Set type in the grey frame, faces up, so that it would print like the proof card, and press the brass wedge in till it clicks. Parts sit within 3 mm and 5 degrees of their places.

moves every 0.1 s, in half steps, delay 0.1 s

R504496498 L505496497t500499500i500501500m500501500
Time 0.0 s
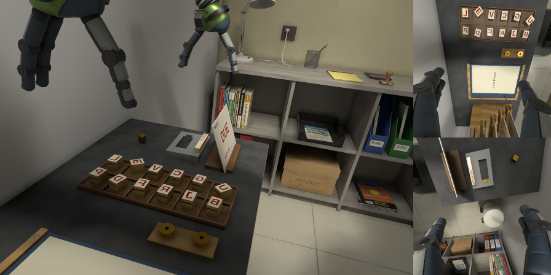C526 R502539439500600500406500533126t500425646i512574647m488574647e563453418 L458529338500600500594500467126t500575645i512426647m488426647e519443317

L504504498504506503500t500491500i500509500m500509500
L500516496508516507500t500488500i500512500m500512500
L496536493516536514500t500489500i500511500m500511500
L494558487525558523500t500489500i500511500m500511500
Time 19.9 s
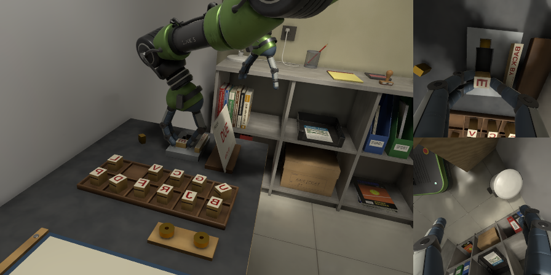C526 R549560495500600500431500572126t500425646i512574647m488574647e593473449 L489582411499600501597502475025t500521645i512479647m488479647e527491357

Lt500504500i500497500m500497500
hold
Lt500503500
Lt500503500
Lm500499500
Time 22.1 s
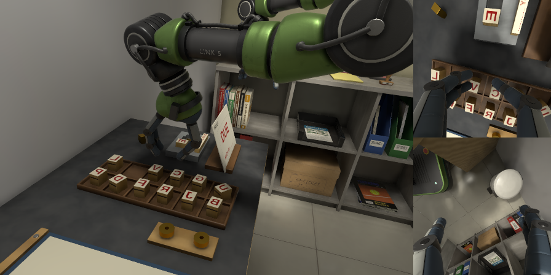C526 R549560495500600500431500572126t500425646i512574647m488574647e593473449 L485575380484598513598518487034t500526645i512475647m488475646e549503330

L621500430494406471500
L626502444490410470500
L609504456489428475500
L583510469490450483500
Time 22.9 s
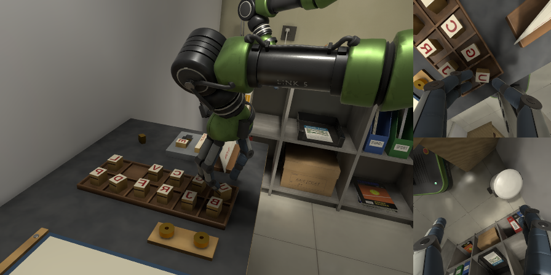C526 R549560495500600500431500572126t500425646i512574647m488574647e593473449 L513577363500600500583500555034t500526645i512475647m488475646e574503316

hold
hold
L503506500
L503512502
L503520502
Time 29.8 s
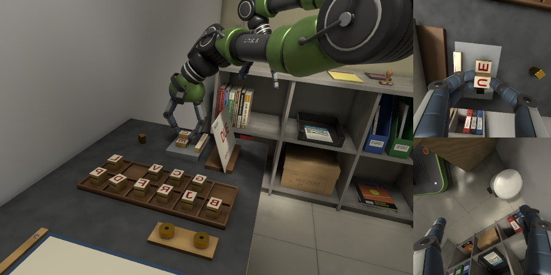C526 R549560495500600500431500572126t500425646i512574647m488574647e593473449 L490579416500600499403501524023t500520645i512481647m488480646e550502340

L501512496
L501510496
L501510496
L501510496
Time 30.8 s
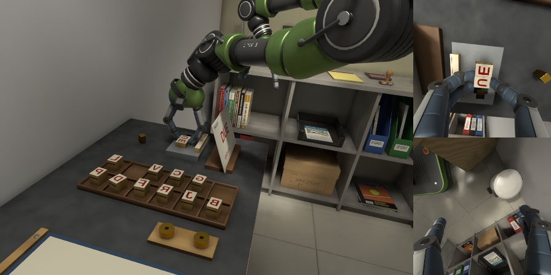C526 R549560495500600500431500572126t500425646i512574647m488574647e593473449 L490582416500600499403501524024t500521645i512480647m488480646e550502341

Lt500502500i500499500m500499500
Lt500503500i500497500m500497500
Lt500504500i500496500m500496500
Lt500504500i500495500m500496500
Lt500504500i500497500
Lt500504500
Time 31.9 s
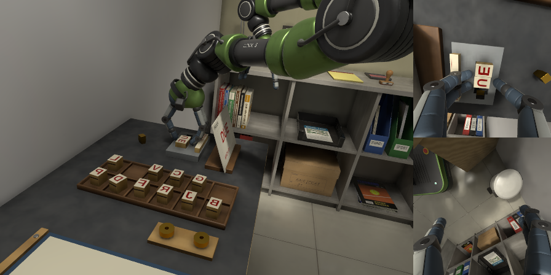C526 R549560495500600500431500572126t500425646i512574647m488574647e593473449 L490582416500600499403501524036t500528645i512475647m488475647e550502341

L482458467500480500500
L464460434500460500500
L443470401499436502500t500499500
L432482383500418503500
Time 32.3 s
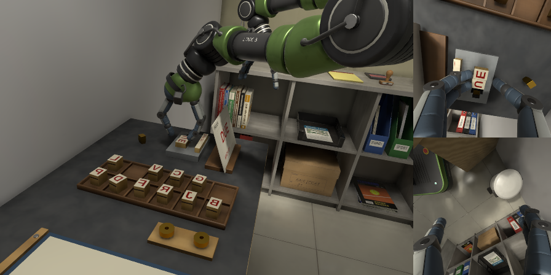C526 R549560495500600500431500572126t500425646i512574647m488574647e593473449 L487577410501600499401501512035t500527645i512475647m488475647e551502338

L426492371499406502500
L424496370500398503500
L423498369499396502500
L423500369499398502500
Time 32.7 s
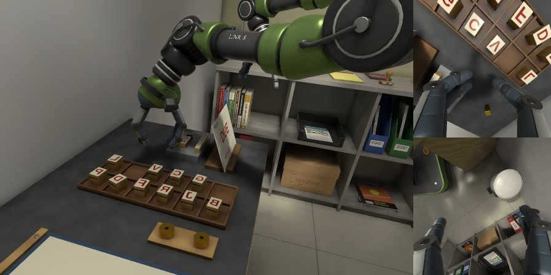C526 R549560495500600500431500572126t500425646i512574647m488574647e593473449 L475575391500600500407500462035t500527645i512475647m488475647e550503335

L426500371499408502500
L433502379499422502500
L448506405499444502500
L463512436500464500500
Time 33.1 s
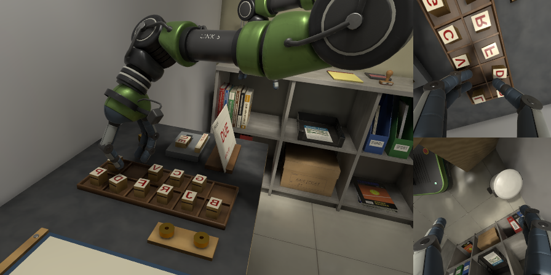C526 R549560495500600500431500572126t500425646i512574647m488574647e593473449 L464576371500600500436500423035t500527645i512475647m488475647e544502335

L482512464
hold
hold
hold
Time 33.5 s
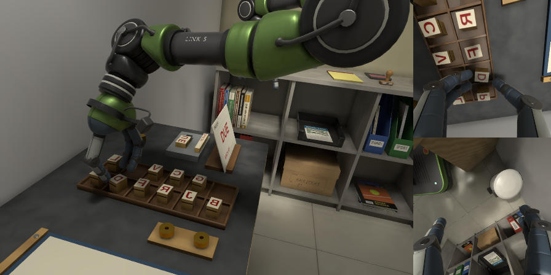C526 R549560495500600500431500572126t500425646i512574647m488574647e593473449 L460578365500600501445501416035t500527645i512475647m488475647e541501334

hold
L503504500
L504510501499498502500
L504518501
L504520501
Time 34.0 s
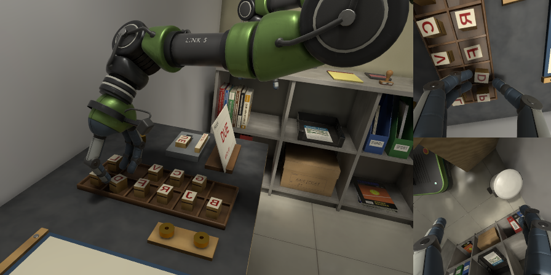C526 R549560495500600500431500572126t500425646i512574647m488574647e593473449 L460579365500600500446500416035t500527645i512475647m488475647e541501335

L503520500500500500500
L501516498
L501510498
hold
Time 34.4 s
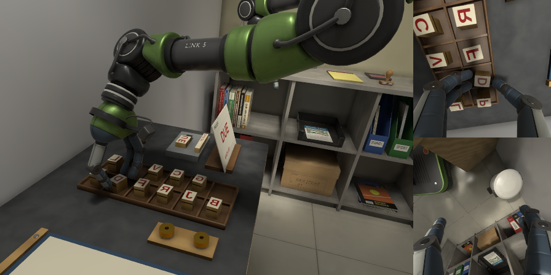C526 R549560495500600500431500572126t500425646i512574647m488574647e593473449 L460582365500600500446500416035t500527645i512475647m488475647e540501335

hold
Lt500496500i500504500m500504500
Lt500488500i500511500m500511500
Lt500497499i500503499m500503499
Lt500499500i500503500m500502500
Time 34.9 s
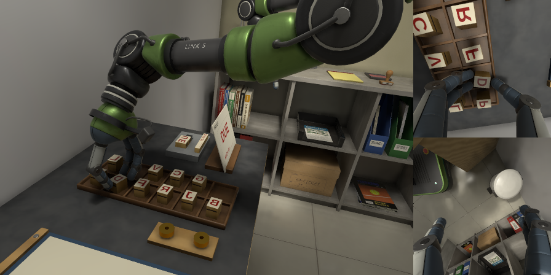C526 R549560495500600500431500572126t500425646i512574647m488574647e593473449 L460582365500600500446500416027t500522645i512478647m488478647e540501335

Lt500495499i500504499m500504499
Lt500489497i500508498m500508498
Lt500486495i500510497m500510497
Lm500510497
Li500511496m500511496
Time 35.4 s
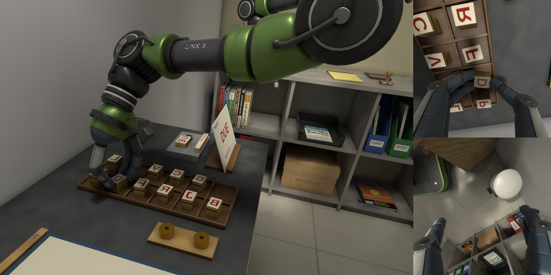C526 R549560495500600500431500572126t500425646i512574647m488574647e593473449 L460582365500600500446500416023t500520645i512480647m488480647e540501335

hold
hold
L503484500
L505468504500496500500
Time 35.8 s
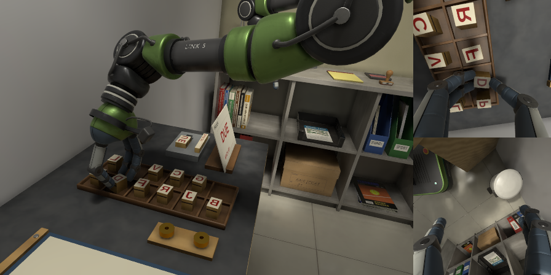C526 R549560495500600500431500572126t500425646i512574647m488574647e593473449 L460582365500600500446500416023t500520645i512480647m488480646e540501335

L515448523500478503500
L530440550504456505500
L545450578510432510500
L556470596517414515500
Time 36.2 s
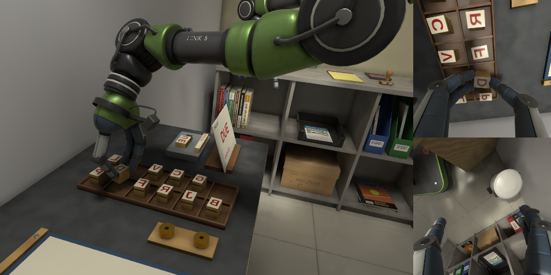C526 R549560495500600500431500572126t500425646i512574647m488574647e593473449 L462576368499600500454500411023t500520645i512480647m488480646e541501336

L561488599522402514500
L559496598528398513500
L557498591530396507500
L556498589533396502500
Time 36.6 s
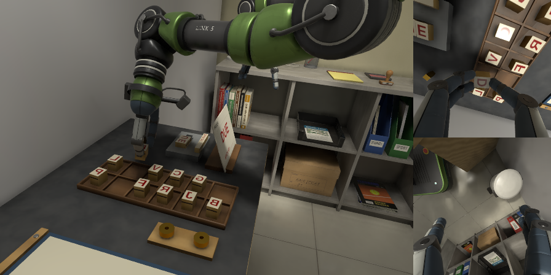C526 R549560495500600500431500572126t500425646i512574647m488574647e593473449 L470573384488599508501508400023t500520645i512480647m488480646e541500340

L555498590532396494500
L556498593531396485500
L557498599522396477500
L556500603513398469500
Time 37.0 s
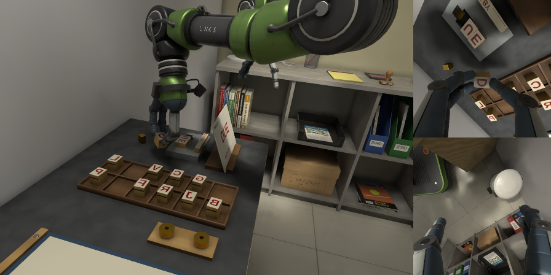C526 R549560495500600500431500572126t500425646i512574647m488574647e593473449 L479572398481597516554524419023t500520645i512480647m488480646e540500343

L556500606496404465500
L553502604481416461500
L542508581478438466500
L530512554482460477500
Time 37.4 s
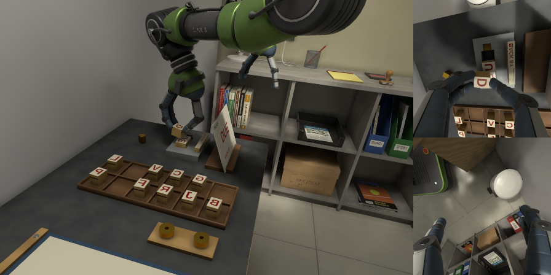C526 R549560495500600500431500572126t500425646i512574647m488574647e593473449 L488573415490599509590513459023t500520645i512480647m488480646e533494354

L518512526489480487500
hold
hold
hold
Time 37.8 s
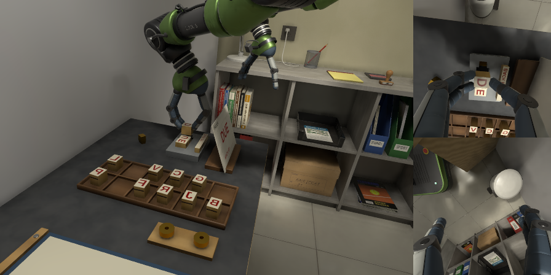C526 R549560495500600500431500572126t500425646i512574647m488574647e593474449 L492575422500600499597500475023t500520645i512480647m488480646e526487364

hold
hold
hold
hold
L501502498502500501500
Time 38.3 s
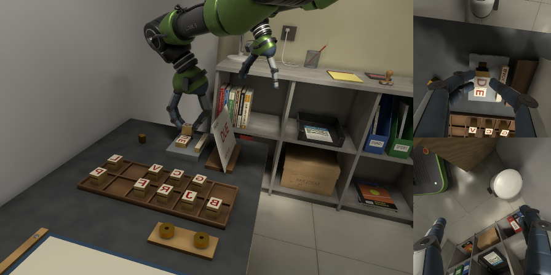C526 R549560495500600500431500572126t500425646i512574647m488574647e593474449 L492575422500600500597500475023t500520645i512480647m488480646e526487364

L501506498503502502500
L501510498
L501512498
L501512498
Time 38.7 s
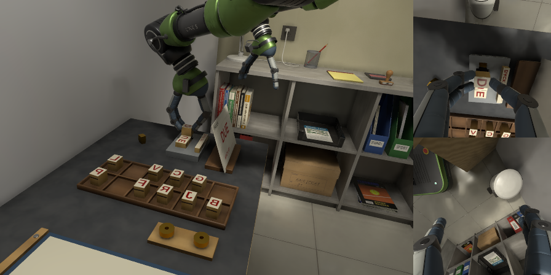C526 R549560495500600500431500572126t500425646i512574647m488574647e593474449 L492576422499600501597501474023t500520645i512480647m488480646e526487364

L501512498
L501510498
L501510498
L502510497
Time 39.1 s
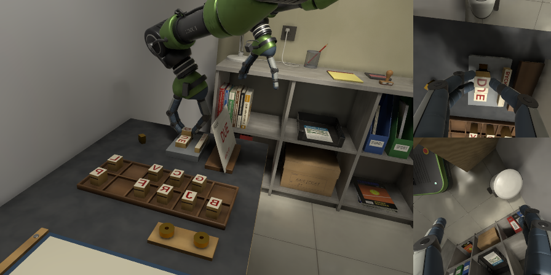C526 R549560495500600500431500572126t500425646i512574647m488574647e593474449 L491579422499600501597501474023t500520645i512480647m488480646e525486365

L502512497
L502512497
L502510497
L501508498
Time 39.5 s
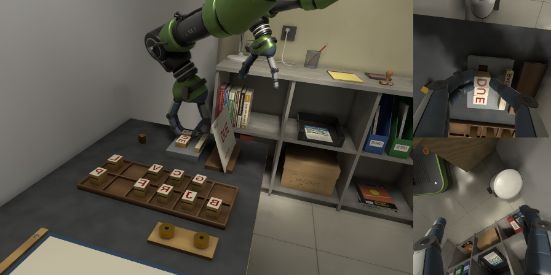C526 R549560495500600500431500572126t500425646i512574647m488574647e593474449 L492581422499600501597501474023t500520645i512480647m488480646e524485366

L501506498
L501504498
hold
hold
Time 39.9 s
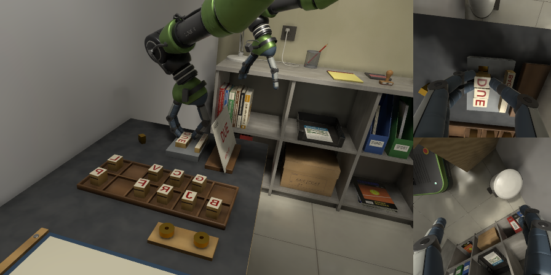C526 R549560495500600500431500572126t500425646i512574647m488574647e593474449 L491582422499600501597501474023t500520645i512480646m488481646e523484367

hold
Lt500491497i500508497m500508498
Lt500497499i500503499m500503499
Lt500501500i500499500m500499500
Lt500502500i500498500m500498500
Lt500503500i500497500m500497500
Lt500503500i500496500m500496500
hold
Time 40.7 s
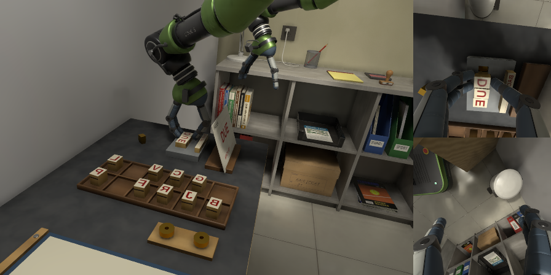C526 R549560495500600500431500572126t500425646i512574647m488574647e593474449 L491582422499600501597501474029t500524645i512478646m488478646e523484367

hold
Lt500501500
Lt500501500
hold
Lt500501500m500499500
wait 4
L501496496
hold
hold
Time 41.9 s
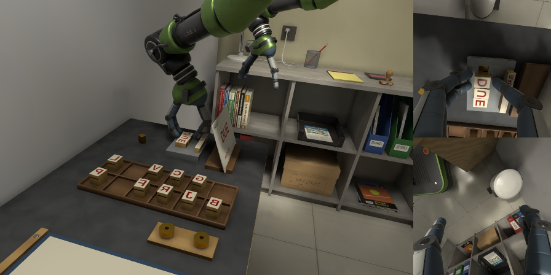C526 R549560495500600500431500572126t500425646i512574647m488574647e593474449 L491582422499600501597501474035t500527645i512475647m488474646e523484367

L502496497
hold
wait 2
L502482497
L502466497500504500500t500497500i500504500m500504500
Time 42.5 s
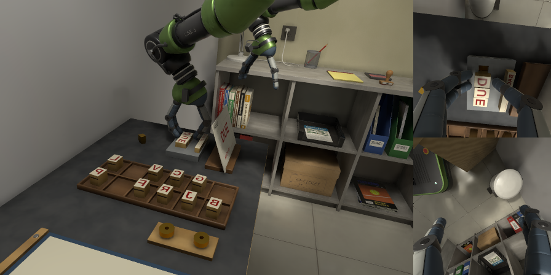C526 R549560495500600500431500572126t500425646i512574647m488574647e593474449 L491582422499600501597501474035t500527645i512475647m488474646e523484367

L497450498499526502500t500496500i500505500m500505500
L490444497499554502500t500496500i500505500
L480452497499582502500t500500501i500501500m500501500
L471464499497598500500t500496499i500503499m500503499
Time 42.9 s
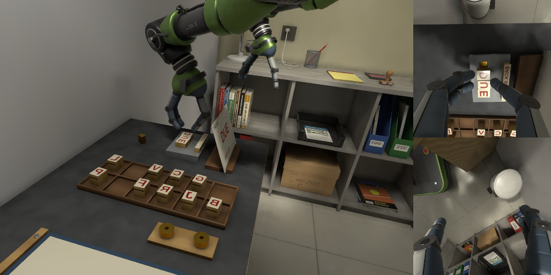C526 R549560495500600500431500572126t500425646i512574647m488574647e593474449 L490575421499600501591502459026t500523645i512480647m488479646e526486365

L467478498497608500500t500498500i500501500m500502500
L466486500497612500500t500496499i500503500m500503500
L467490498497614500500t500492498i500506499m500506499
L470494497497614500500t500498500i500501500m500501500
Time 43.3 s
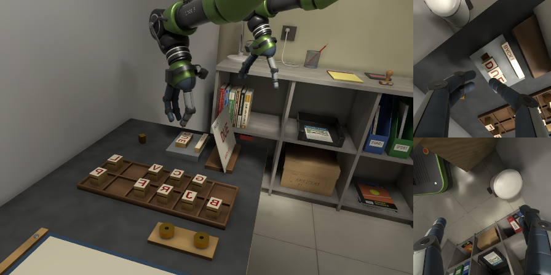C526 R549560495500600500431500572126t500425646i512574647m488574647e593474449 L485572422499600501553502415021t500520645i512482646m488481646e524481371

L471494496497614500500t500502501i500498500m500499500
L471496496497612500500m500497501
L471498496497612500500
L471498496499612502500
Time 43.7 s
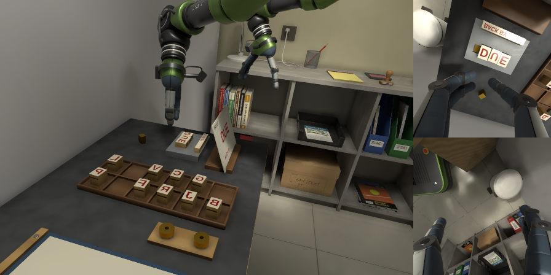C526 R549560495500600500431500572126t500425646i512574647m488574647e593474449 L480571422500600501494501400021t500520645i512481646m488481646e526481373

L471498496499614502500
L471498496499614502500
L471496496499614502500
L471498496499614502500
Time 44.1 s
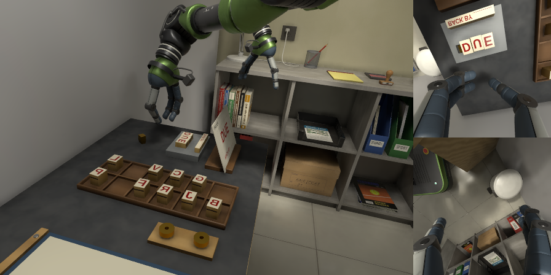C526 R549560495500600500431500572126t500425646i512574647m488574647e593474449 L475571422500600501437501422022t500520645i512481646m488481647e531487367

L468498496499614502500
L465498497499612502500
L462500497499612502500
L462502497500612500500
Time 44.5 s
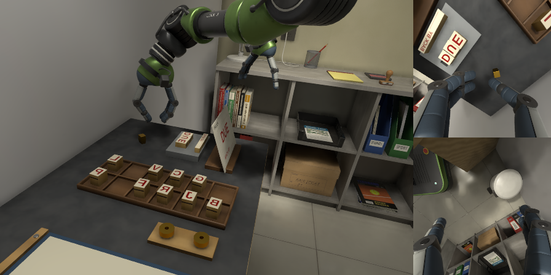C526 R549560495500600500431500572126t500425646i512574647m488574647e593474449 L469571421501600500403501474022t500520645i512481646m488481647e535493359

L461510496502610501500
L462518497502602501500
L471528496502574504500
L482534497500542503500
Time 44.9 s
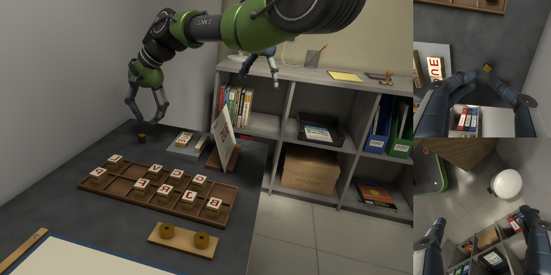C526 R549560495500600500431500572126t500425646i512574647m488574647e593474449 L463574421501600499405501532022t500520645i512481646m488481647e535495353

L492528497502518501500
hold
hold
hold
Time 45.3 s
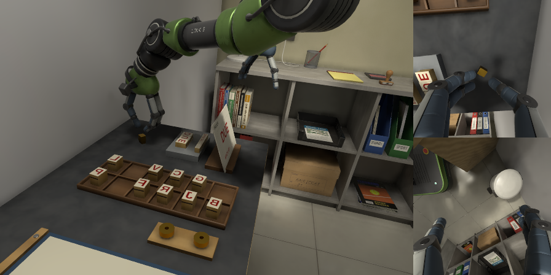C526 R549560495500600500431500572126t500425646i512574647m488574647e593474449 L462578421500600500410500544022t500520645i512481646m488481647e533495353

hold
L501510498
L501522498
L501530498
L501528498
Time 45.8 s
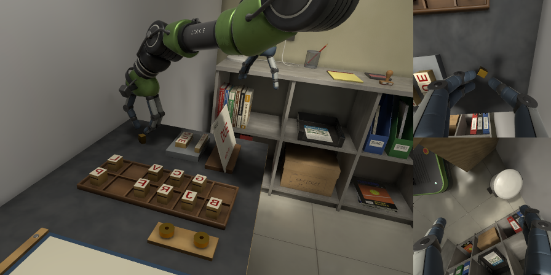C526 R549560495500600500431500572126t500425646i512574647m488574647e593474449 L462579421500600500410500544022t500520645i512481646m488481647e533494353

L501522498
L502516497
L502510497
hold
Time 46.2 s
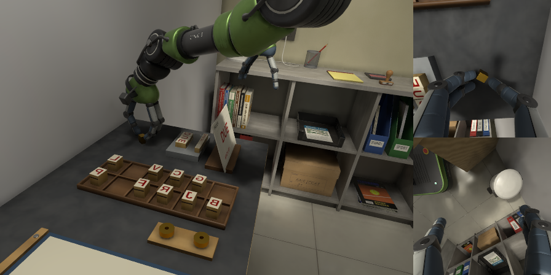C526 R549560495500600500431500572126t500425646i512574647m488574647e593474449 L462584421500600500410500544022t500520645i512481646m488481647e531493354

hold
Lt500496500i500503500m500504500
Li500504500m500505500
Lt500495500m500505500
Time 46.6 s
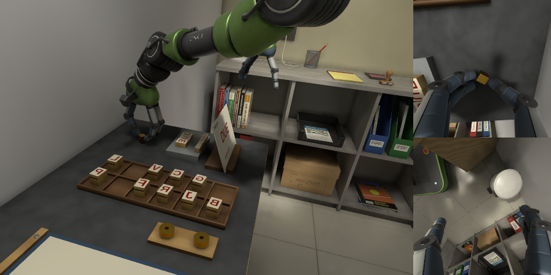C526 R549560495500600500431500572126t500425646i512574647m488574647e593474449 L462585421500600500410500544021t500519645i512481646m488481647e531493355

Lt500495500i500504500m500505500
Lt500495500i500504500m500505500
Lt500499500i500499500m500501500
Lt500497499i500502499m500502499
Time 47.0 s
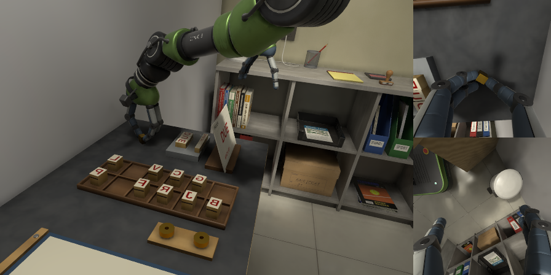C526 R549560495500600500431500572126t500425646i512574647m488574647e593474449 L462584421500600500410500544011t500514646i512485647m488487647e531493355

Lt500495497i500505498m500503498
hold
Lt500495498i500507498m500503499
hold
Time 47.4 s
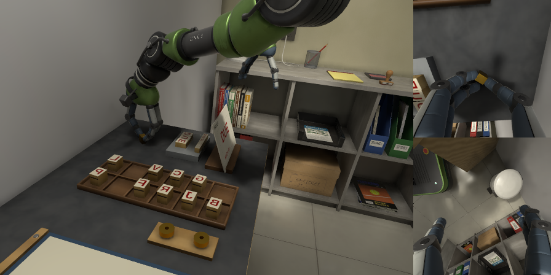C526 R549560495500600500431500572126t500425646i512574647m488574647e593474449 L462585421500600500410500544008t500512644i512484646m488490645e531493355

hold
L501482498
L506464499500496500500
L522438504500486500500
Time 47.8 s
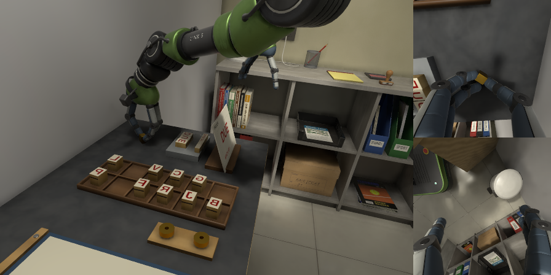C526 R549560495500600500431500572126t500425646i512574647m488574647e593474449 L462584421500600500410500544007t500512645i512484647m488492645e531493354

L548424508500470500500
L586436518500446500500
L619460523500426500500
L637484529499418502500
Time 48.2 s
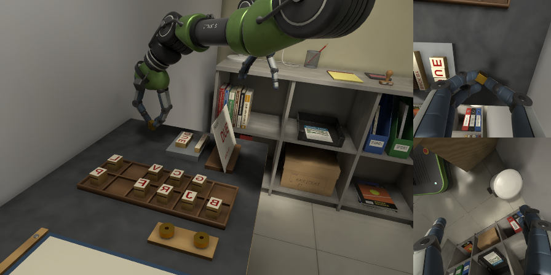C526 R549560495500600500431500572126t500425646i512574647m488574647e593474449 L470574423501600500404501527007t500512645i512484647m488492645e537496351

L635496530499422502500
L605508523499440502500
L569516514499462502500
L537514507
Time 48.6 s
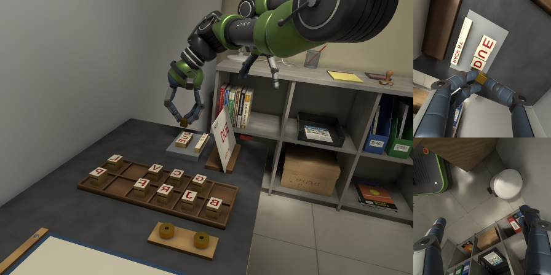C526 R549560495500600500431500572126t500425646i512574647m488574647e593473449 L490573427500600500401500487007t500512645i512484647m488492645e545497353

hold
L506502499
hold
L501498498501500498500
hold
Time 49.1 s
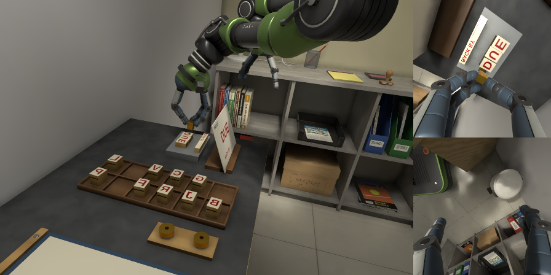C526 R549560495500600500431500572126t500425646i512574647m488574647e593473449 L493575428499600500402499482007t500512645i512484647m488492645e546497355

hold
Lt500497499i500508497
hold
hold
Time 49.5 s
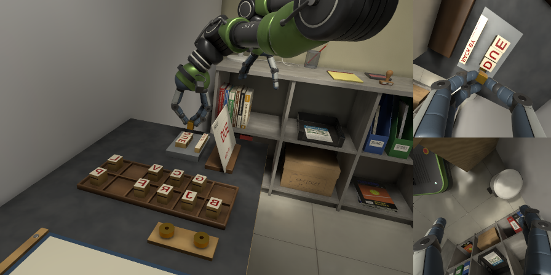C526 R549560495500600500431500572126t500425646i512574647m488574647e593473449 L493575428500600500402500482007t500512645i512484646m488492645e546497355

L500500497
hold
hold
L500498500
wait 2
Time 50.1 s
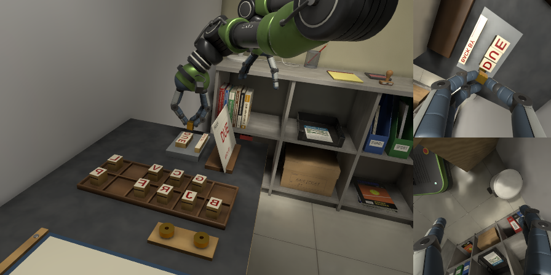C526 R549560495500600500431500572126t500425646i512574647m488574647e593473449 L493575428500600500402500482007t500513645i512485646m488492645e546497355

hold
L500498497498498499500
L498500496498494496500
L496502495497492490500
L495506496497492483500
